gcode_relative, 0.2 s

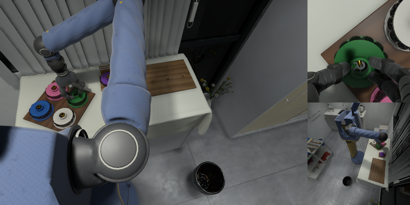R 610 48 978, -5 -6 -100, -38 92 -4, 34, tips 0 -28 176, 15 28 178, -15 28 178. Base. Camera -48 -267 1908, 50 -14 -86, -16 -99 7

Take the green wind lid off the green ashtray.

G91 G1 X-0.4 Y0.5 Z6.0 A0.0 B0.0 C0.0 S19.2
